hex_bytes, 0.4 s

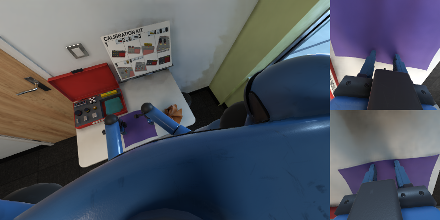R -109 848 287, 0 100 0, 36 0 -93, 45. L -310 849 212, 0 100 0, 35 0 -94, 45. Base. Head -22 66. Camera 864, 0 91 41, 100 0 0

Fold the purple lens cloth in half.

7FF7FD8268008008008487FF7FE819800800800858800800800800800
